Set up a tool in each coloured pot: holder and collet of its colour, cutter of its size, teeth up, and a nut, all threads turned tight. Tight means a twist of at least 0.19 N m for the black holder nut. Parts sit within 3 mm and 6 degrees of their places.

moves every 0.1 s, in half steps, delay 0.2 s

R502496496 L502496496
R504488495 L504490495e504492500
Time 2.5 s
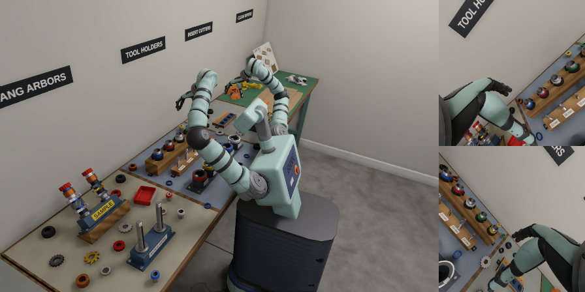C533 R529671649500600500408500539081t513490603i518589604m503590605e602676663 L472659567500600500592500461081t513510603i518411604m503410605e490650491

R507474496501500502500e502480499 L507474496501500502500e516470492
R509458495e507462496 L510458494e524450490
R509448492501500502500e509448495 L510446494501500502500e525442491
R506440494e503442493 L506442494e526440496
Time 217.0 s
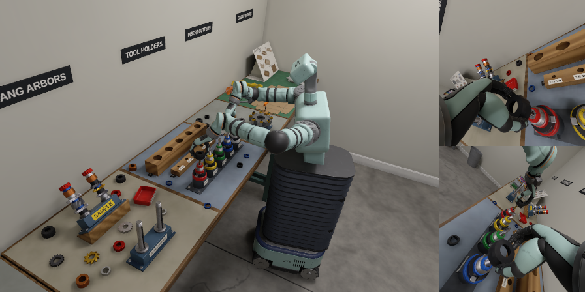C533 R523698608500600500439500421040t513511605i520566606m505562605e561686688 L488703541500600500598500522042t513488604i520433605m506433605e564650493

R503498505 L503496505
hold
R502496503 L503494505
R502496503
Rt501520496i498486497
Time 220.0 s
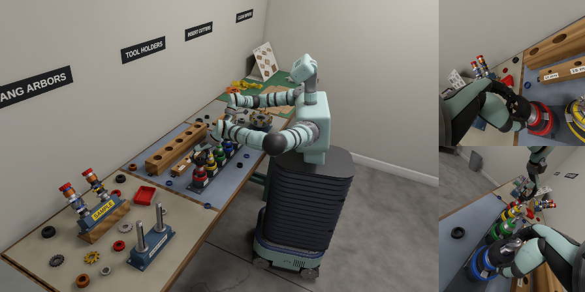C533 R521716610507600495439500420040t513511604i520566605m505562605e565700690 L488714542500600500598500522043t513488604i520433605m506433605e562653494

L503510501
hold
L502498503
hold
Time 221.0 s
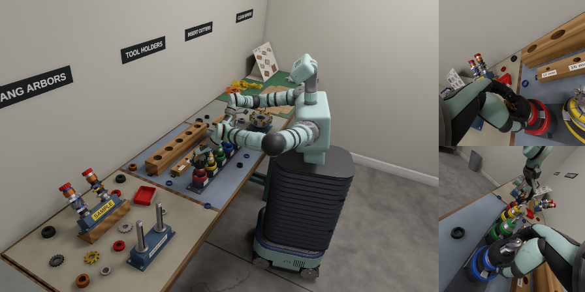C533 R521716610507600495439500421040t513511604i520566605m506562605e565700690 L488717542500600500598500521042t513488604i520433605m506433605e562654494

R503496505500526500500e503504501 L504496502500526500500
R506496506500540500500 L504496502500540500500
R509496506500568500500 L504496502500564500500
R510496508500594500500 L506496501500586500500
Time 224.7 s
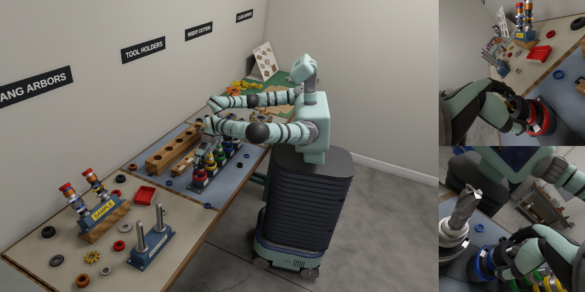C533 R522718609500600499576499434053t513506604i520572605m505572605e558688667 L488718542500600500539500592053t513494605i520428605m506428605e547651511

L503496501500500500500
Rt500502500i500498500m500498500 Lt500498500i500502500m500502500
R503498501500502500500t500505500i500495500m500495500 Lt500495500i500505500m500505500
R504496502500504500500 L503496501500504500500i500505500
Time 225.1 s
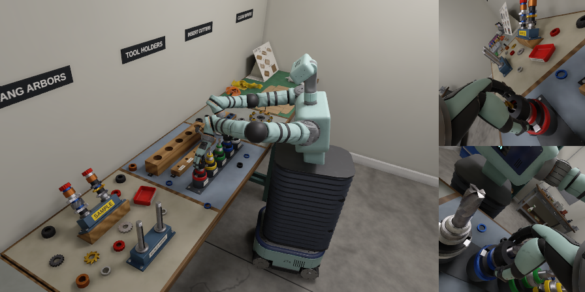C533 R523718609500600500577500436053t513506604i520572605m505572605e558688667 L488718542500600500537500593053t513494605i520428605m506428605e547651512

R504496502500508500500t500505500i500495500m500495500 L504496502500508500500t499495500i500505500m500505500
R504496502500514500500t500504500i500499500m500500501 L504496502500512500500t499500500i500505500m500505500
R504496502500524500500t500506500i500497500m500497500 L504496502500524500500t500498500i500502500m500501500
R504498502500538500500t501514498i499494499m500494498e507526524 L502496503500538500500t500489499i499505500m500504499
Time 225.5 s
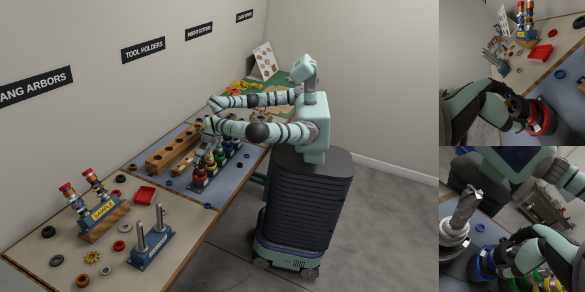C533 R523718609500600500572500431046t513510605i520568605m505568605e558689668 L488718542500600500542500591045t513490605i520432605m506432605e547652510

R503498501500564500500t502521496i499490499m500489497 L504498502500566500500t501481497i499508499m499508498
R502498503500588500500 L504498502500594500500t501479496i499510498m499510497
R504496502500600500500t502521496i499488499m500488498 L504496500500604500500t501479496i499512498m500512497
R503496501500602500500e524530558 L503496501502608499500
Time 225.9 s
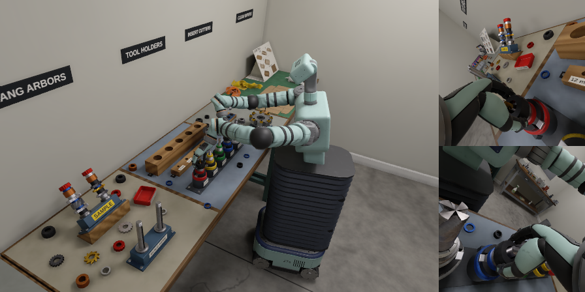C533 R523718609500600501533500406043t513512604i520567605m505568605e561696678 L488718542500600500580500560043t514488604i520433605m505432605e555654500

R503498501498602501500 L503496501502610499500t500480496
R502496503498602501500 L504496500503608501500m500511498
R502496503500598500500 L503496501503602501500
R502498503500592500500e494486501 L503496501501596502500
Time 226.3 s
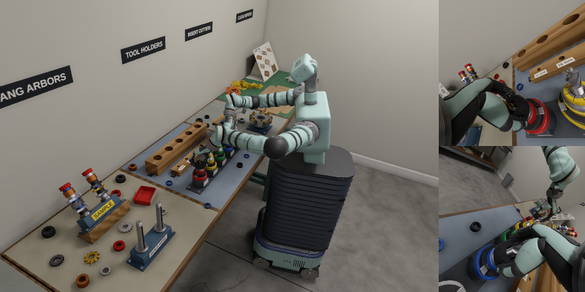C533 R523718609500600500457500410042t513512605i521567606m506567606e565699690 L489718542501600499598499482042t514488604i520434605m505433605e566656490

R504498502500592500500 L502496499500596500500
R503496501500594500500 L500496500502600499500e472524515
R503496501500598500500 L500496500503604501500
R503496501502602499500 L501494502503606501500t498479496
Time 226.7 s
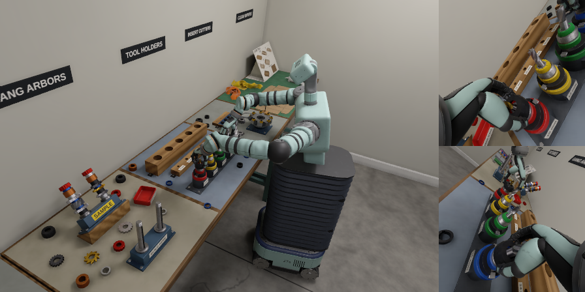C533 R523718609500600500412500452042t513512604i521567606m506567606e564696690 L489718542501600498568498426042t515488605i520433605m505433605e567658489

R503498501502604499500 L501494502502584499500
R503496501502602499500 L502494503502540499500
R502496503503580501500 L502494503
R502496503501538502500
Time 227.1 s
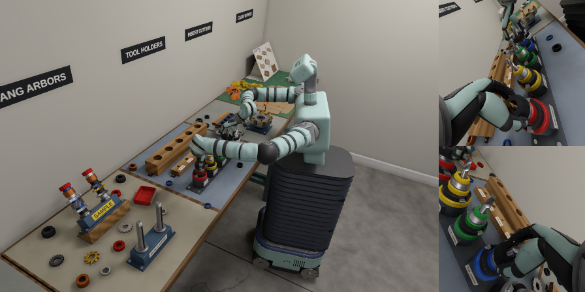C533 R523718608500600499406501535042t512512604i521567606m506567606e557677674 L489718542500600500507500400042t515488605i520434605m505433605e557665496

R502496503500510500500
R502496503t504521496i498489498
Re501510497
hold
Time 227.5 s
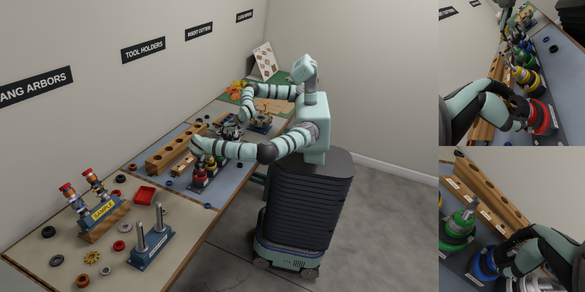C533 R523718609500600500414500551042t513512605i521566606m506567606e556671671 L489718542500600500506500400042t514488605i520434605m505433605e556665496

hold
Lt497479495
Rt501511499i499495500m500495499 Lt498489499i499505500m500506499
R503496501500498500500t499500500i500499500m500499500 L501496502500496500500t501500500i500501500m500501500
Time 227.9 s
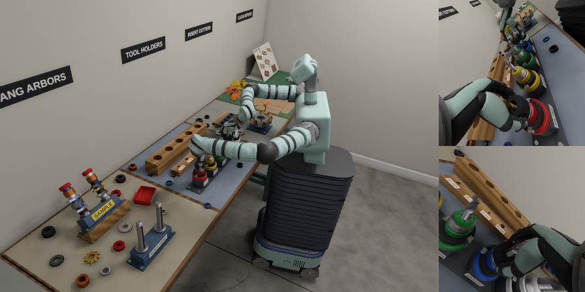C533 R523718609500600500414500551042t514512605i520566606m506567606e556672671 L489718542500600500506500400042t514488605i520434605m505433605e556665496

R503496501500490500500t500499500i500501500m500501500 L501496502500488500500t500501500i500499500m500499500
R503496501500478500500t500499500i500501500m500502500 L501496502502478499500t500501500i500498500m500498500
R503498501500456500500t500498500i500502500m500502500 L504496502501456497500t500501500i500498500m500498500
R504498502500426500500t500498500i500503500m500503500 L504496502499428498500t500502500i500497500m500497500
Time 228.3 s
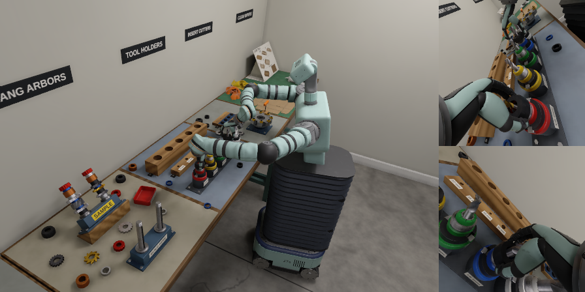C533 R523718609500600500410500543046t514509605i521568606m506568606e557675672 L488718542500600500515500401046t514491605i521432605m505432605e558664495

R505498504500408500500t499496500i500504500m500504500 L504496502498410501500t500504500i500496500m500496500
R503498505498404501500t499497500 L504496502498404501500t499503500i499497500
R502498503498404501500t499499500 L504494502501406502500m500499500
R501498502500402500500e525550534 L501496502501406502500t499500500
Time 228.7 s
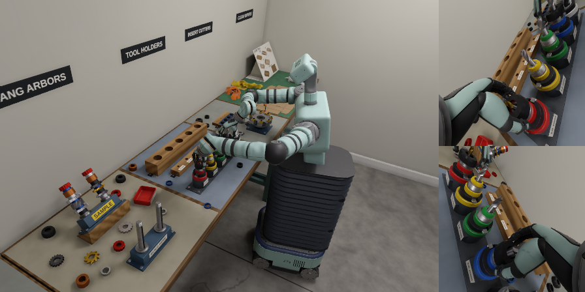C533 R523718609500600500402500481053t514506605i521571606m506572606e561691685 L489718542501600499571499429053t514494605i520428605m505428605e566659489

R502498499500402500500 L501498502500404500500
R500498500498402501500 L501496502500404500500
R501496502498402501500 L500496500499404503500
R502496503500404500500e494508475 L500496500498402501500e449494543
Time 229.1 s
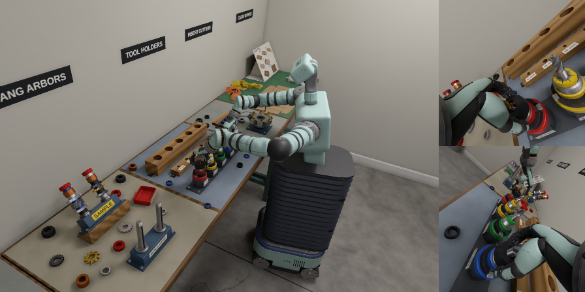C533 R523718608500600500441500419054t513506605i521572606m506573606e565699690 L489718542501600501600499493053t513494605i520428605m505428605e565656491

R502496503500404500500 L500496500498402501500
R503498501500402500500 L500494500497404499500
R503498501500402500500 L503496501497404499500
R504496500498402501500 L503496501497404499500e444484577
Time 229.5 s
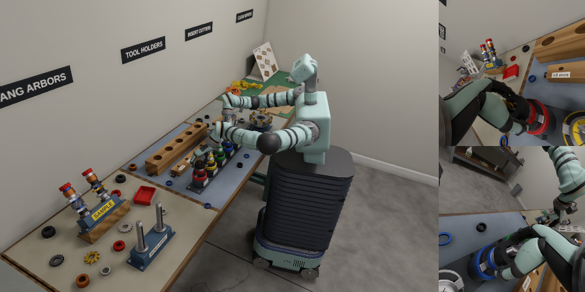C533 R523718609501600500511500401054t513506605i521572606m506573606e562698683 L488718542500600501578499562053t513494605i520428605m505428605e555655500

R504496500499402503500 L503494501497426499500
R503496501501404502500 L504494502497464499500
R504496500500426500500
R504494500501466502500
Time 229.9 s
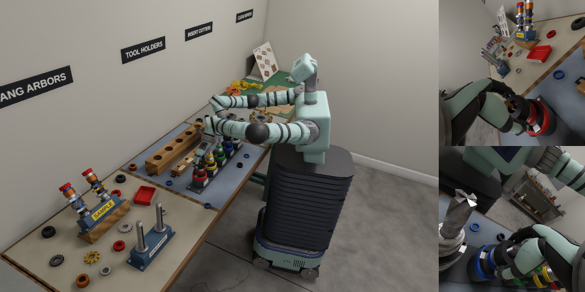C533 R522718609500600500576500435054t513506605i521572606m506573606e558687667 L488718542499600500537500593053t513494605i520428605m505428605e547652511

R504496502501492502500
hold
hold
R504496502500504500500t499504500i499496500m500495500 L503496501t500496500i500504500m500505500
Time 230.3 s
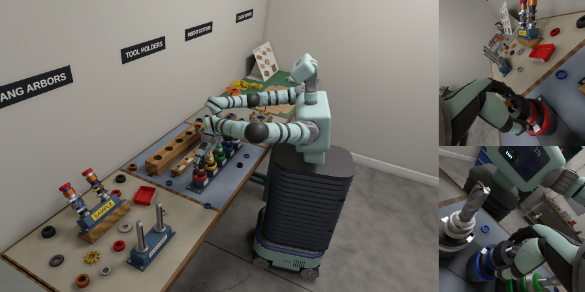C533 R523718609500600499585500447054t513506605i521572606m506573606e557685662 L488718542500600500537500593053t513494605i520428605m505428605e547652512

R503496501500506500500 L503496498500504500500
R503498501501508502500t500504500m500494500 L503496501500510500500t500496500i500504500m500505500
R504498502500514500500t500504500i500501500m500499500 L504496502500514500500t500496500i500505500m500505500
R504496502500524500500t500504500 L502496503500524500500t500501500m500501500
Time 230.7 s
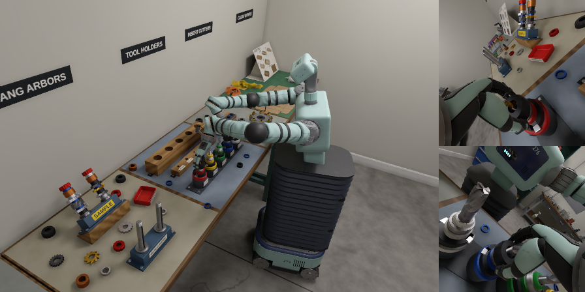C533 R522718608500600500583500444047t513509605i520569606m506569606e558685663 L488718542500600500540500592047t513491605i520431605m505432606e547652511

R502496503500540500500t500506500i500497500m500496499e503530531 L502496503500540500500t499500500i501500500
R504498502500568500500t501514498i500493499m500492498 L504496502500564500500t500492499i500503499m500505498
R504498502500594500500t502520496i499489498m499489497 L504496502500586500500t500483498i499507499m500509498
R505494504498606501500i499491499 L504494502500596500500t501479496i499511498m500511497
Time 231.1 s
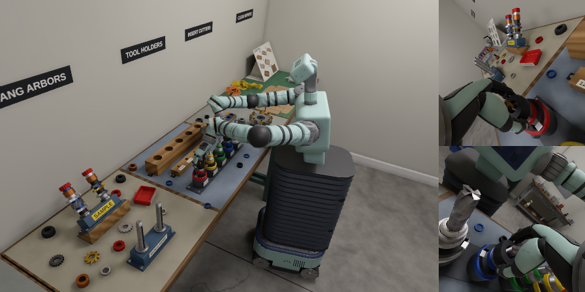C533 R522718608500600501560500420044t511511605i520568606m506567605e559692672 L488718542500600500567500574046t513490605i520432605m505432606e552654504

R507496503498608501500t503521496i499489499m499488498e528536568 L506494501500598500500i499510499e551504450
R504496502498608501500 L504494502500598500500t501480496i499512499m500513497
R506496501498608501500e515506540 L504494502503598501500
R506496501498606501500 L503494501503596501500
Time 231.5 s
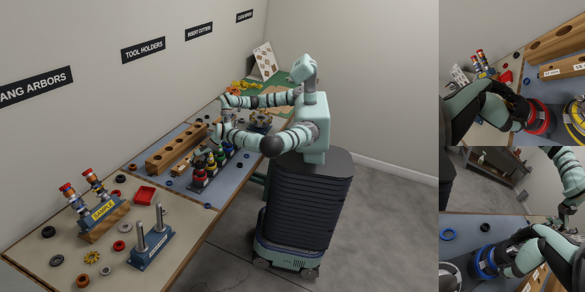C533 R522718609500600501483501402042t511512605i520567605m505566605e564699687 L488718542501600499600499510043t513488604i520433605m505433605e563656492

R503496501499604498500 L503494501500594500500
R504496500499604498500e486472485 L503494501500594500500
R504496500500606500500 L503494501502594499500
R504494500501608502500 L503494501502596499500
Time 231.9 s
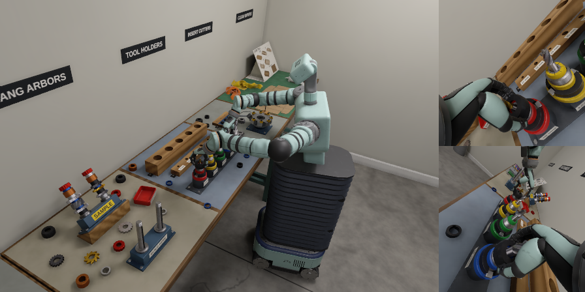C533 R523718609501600500417501444042t511512605i520567606m505566606e564695690 L488718542500600499581499441043t513488604i520433606m505434605e567657489

R504494500503610501500 L503494501502598499500
R502496499503610501500 L503494501502600499500
R502494499501604502500 L504492502502596499500
R501494502501566502500 L504492502502560499500
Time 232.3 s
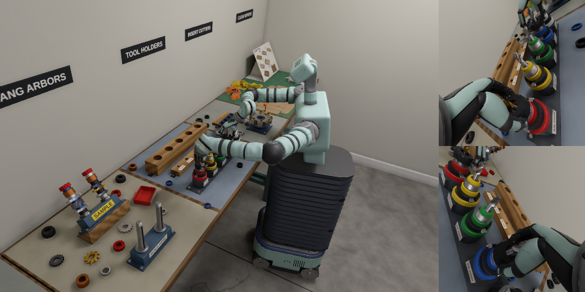C533 R523718609501600499403501523042t511512605i520567606m505566606e558680677 L488718542500600500520500402042t514488604i520433606m505434605e559664494

R502494503503526501500 L504494502500522500500
Rt505522496 L505492504
hold
Rt503518497i499492499m500492498 Lt499484498i499509499m500509498
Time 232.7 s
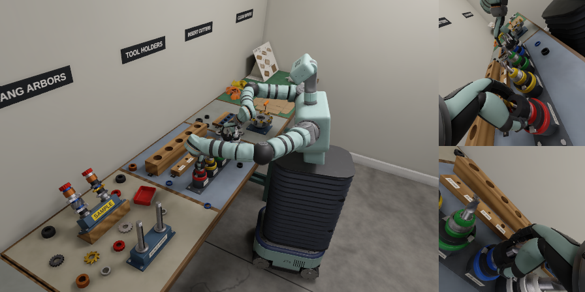C533 R523718609500600500414500551042t512512605i520566606m505566606e556671670 L488718542500600500493500400043t514488604i520433606m505434605e554667498

R503494501500498500500t501507499i499497499m500497499 Lt500494499i500503499m500504499
R503494501500494500500t499500500i500501500m500501500 L504494502500496500500t500501500i500499500m500499500e498510501
R503494501500484500500t500499500i500501500m500501500 L504494502500484500500i500498500e505516492
R503496501500472500500t500498500i500502500m500502500 L504494502500470500500t500501500i500498500m500498500
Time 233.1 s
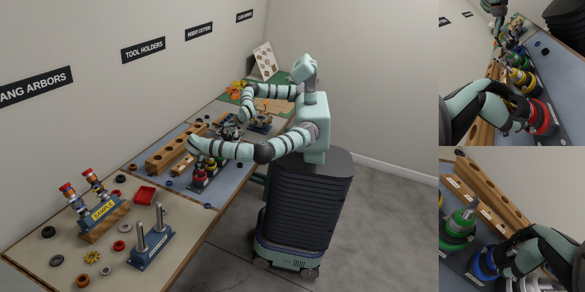C533 R523718609500600500413500549044t512510605i520567605m505566606e556672671 L488718542500600500494500400045t513490604i520433605m505433606e554668498

R503498501500444500500t500498500i500502500m500502500e509572541 L503496501500444500500t500501500i500497500m500497500
R504498502500418500500t500495500i500505500m500506500 L503496501500416500500t501504500i500496500m500495500
R505498504498406501500t500497500 L506496501500402500500t500504500m500496500
R504498502498402501500t501498500i500502500m501503500 L506496501500400500500t500502500
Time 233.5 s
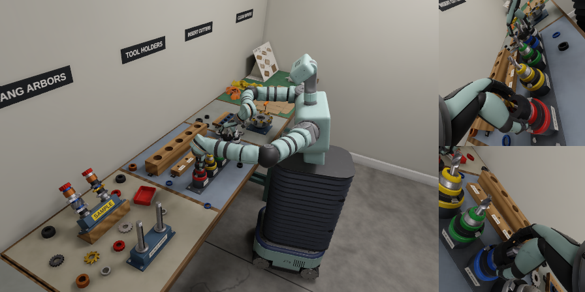C533 R523718608501600500402501519048t512508605i520570605m504569606e557680676 L488718542500600500527500404049t513492604i520430606m505431606e558667494

R501498502500402500500t501500500 L504498502500400500500
R501498502500404500500 L501498502500400500500m501500500
R501498502498404501500 L501496502501400502500
R501498502498402501500e510526501 L501496502499398503500
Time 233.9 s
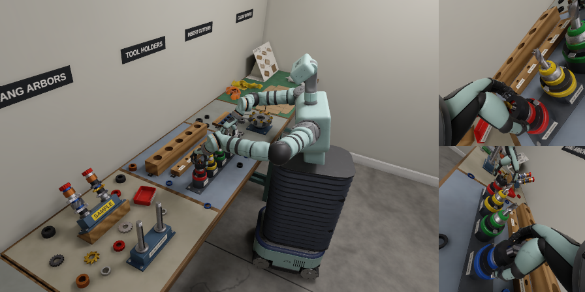C533 R523718609500600501420501441054t512506605i520573606m505573606e564696689 L489718542501600500591499458054t513494604i520428606m505428605e567659488

R503496501500402500500 L500496500498398501500
R503496501500402500500 L500494500498398501500
R501496502500402500500e484494456 L500496500498398501500e438496555
R501498502500402500500 L500496500497398499500
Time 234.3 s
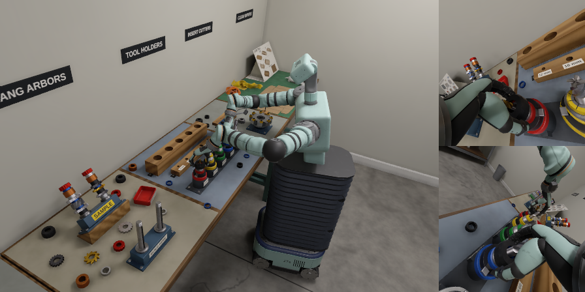C533 R523718609500600501481501402054t513506605i520573606m505573606e564699687 L489718542500600501595499533054t513494604i520428606m506428605e560659494

R503498501498404501500 L501494502497398499500e436484575
R506496501498404501500 L504494502497404499500
R506496501500402500500 L503494501497438499500
R504494500501408502500 L503494501497476499500
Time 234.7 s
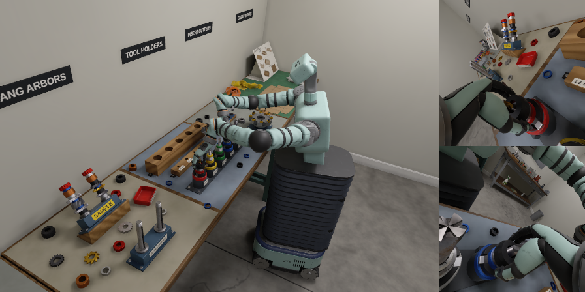C533 R522718609500600500544500410054t513506605i520572606m505573606e561695678 L488718542500600501554499584054t513494604i520428606m506428605e551657504

R503494498501442502500
R503496501501478502500
hold
hold
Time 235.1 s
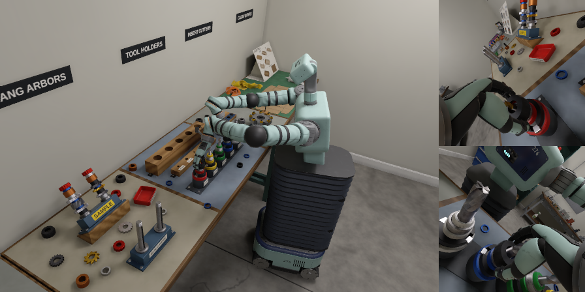C533 R522718608500600499585500447054t513506605i520572606m505573606e557685663 L488718542500600500537500593054t513494604i520428606m506428605e547655510

R504496502500504500500t500502500i500498500m500498500 L504496502500502500500t499497500i500501500m500502500
R504496500500506500500t500505500i500496500m500495500 L503498501500504500500t499495500i500504500m500505500
R504498500500508500500i500496500 L502496499500508500500
R504498502500514500500t500504500i500495500m500494500 L503496501500514500500t500495500i500504500m500505500
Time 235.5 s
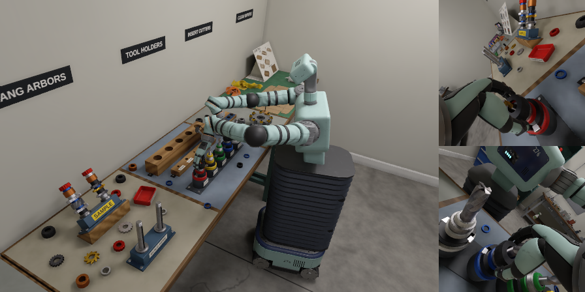C533 R522718609500600499584500446053t513507605i520572606m505572606e557685663 L488718542500600500538500593052t513493604i520428606m506429606e547655510

R504496502500526500500t500499500i500495500m500494500 L504496502500526500500t500501500i500505500m500505500
R504496502500540500500i500500499m500499499 L504496502500540500500t500501500i500505500m500501500
R502496503500568500500t501508499i500497499m500496498 L504496502500564500500t500496500i500501500m500502499
R502498503500596500500t501516498i499494499m500492497e521552572 L502498503500586500500t501487499i499505499m500506498
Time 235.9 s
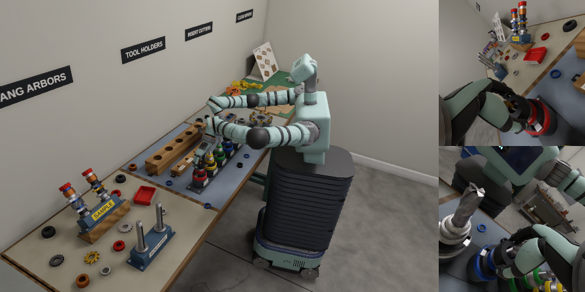C533 R523718608500600500572500430046t512508605i520567605m506567606e558689668 L488718542500600500556500583046t513491605i520433606m506433606e549656506

R502498503500606500500t501522496i499490499m500489497 L502496503500594500500t501480497i499509499m500510498
R503496505498608501500t502520497 L504496502500596500500t501479496i499510498m500511497
R502496503498608501500t503520497i499489499m499488498 L506496501502598499500t500479496i499511498m500512497
R504498502498608501500e516508542 L504496500502598499500
